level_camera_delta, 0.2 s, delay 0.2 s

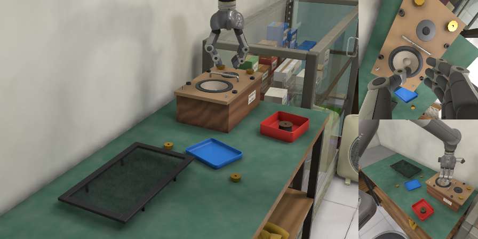R 161 470 1539, 4 100 1, 100 -4 0, 34, tips 0 -30 176, 30 28 178, 0 28 178, -30 27 178. Base. Camera 683, 0 41 91, 100 1 0

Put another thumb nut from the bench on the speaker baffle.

R437511424499440500501t500500500i500500500m500500500r500500500 B500500500
